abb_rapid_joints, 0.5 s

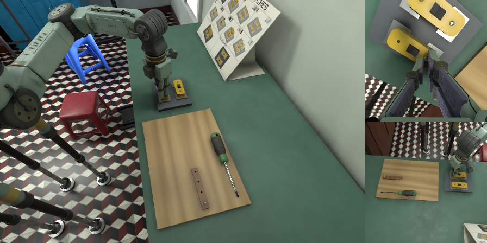R joints -80 95 77 118 -101 -99 100, 619 147 55, 1 0 -100, 65 -76 1, 6. Torso joints 547. Camera 650 -358 552, 5 58 -81, 99 -11 -2
MoveAbsJ [-80.1,95.4,76.7,118.1,-100.9,-98.7,99.8], vmax, fine, tool0;
g_MoveTo 5.8;
Set_torso [546.5];

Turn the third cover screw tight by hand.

MoveAbsJ [-80.0,95.3,76.6,117.9,-100.9,-98.8,100.4], vmax, fine, tool0;
g_MoveTo 20.8;
